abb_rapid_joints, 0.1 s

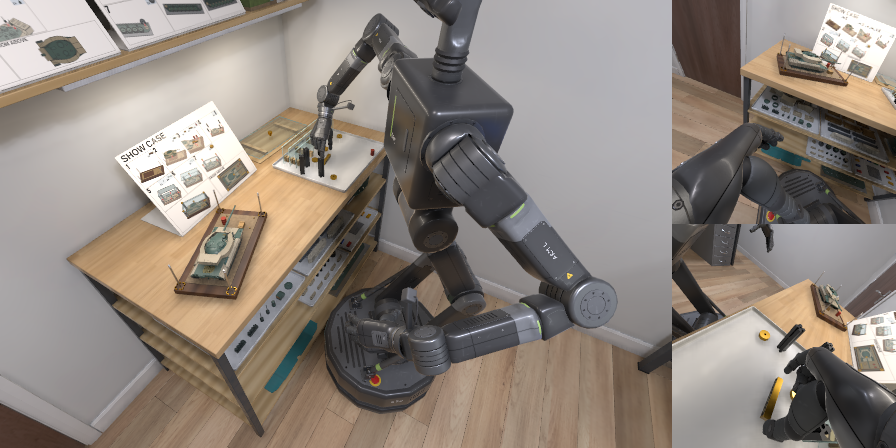R joints 30 97 -84 86 -22 49 62, 194 -520 44, -8 4 -100, 47 89 0, 50, tips 15 3 124, 15 91 125, 6 44 74, -10 40 66, -22 39 60. L joints -50 26 27 123 86 -63 -6, 153 257 55, -21 -72 -66, -97 9 21, 96, tips 15 12 123, 21 -106 124, 4 -106 125, -13 -107 122, -28 -104 102. Torso joints 395. Base. Camera 304 679 804, -9 -71 -70, -99 12 1
T_ROB_R: MoveAbsJ [30.0,97.0,-83.9,86.2,-22.0,49.4,61.7], vmax, fine, tool0;
T_ROB_R: g_MoveTo 49.6;
T_ROB_R: Set_thumb [15.2,2.6,124.3];
T_ROB_R: Set_index [15.2,90.6,125.2];
T_ROB_R: Set_middle [5.9,43.7,74.3];
T_ROB_R: Set_ring [-10.1,40.5,66.3];
T_ROB_R: Set_little [-21.6,39.4,59.7];
T_ROB_L: MoveAbsJ [-50.2,26.4,26.9,122.8,86.3,-63.3,-5.7], vmax, fine, tool0;
T_ROB_L: g_MoveTo 96.0;
T_ROB_L: Set_thumb [15.1,12.0,123.1];
T_ROB_L: Set_index [21.1,-105.7,124.2];
T_ROB_L: Set_middle [4.0,-106.2,125.3];
T_ROB_L: Set_ring [-12.5,-106.9,121.5];
T_ROB_L: Set_little [-28.1,-104.4,102.2];
Set_torso [394.8];
Set_base [0.0,0.0,0.0];

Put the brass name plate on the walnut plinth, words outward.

T_ROB_R: MoveAbsJ [29.9,96.5,-84.1,85.8,-21.8,49.2,61.4], vmax, fine, tool0;
T_ROB_R: Set_thumb [15.1,2.4,124.3];
T_ROB_R: Set_index [15.2,90.3,125.1];
T_ROB_R: Set_middle [5.9,43.6,73.6];
T_ROB_R: Set_ring [-10.2,40.5,66.4];
T_ROB_R: Set_little [-20.8,39.4,59.2];
Set_base [-0.2,-0.1,0.0];
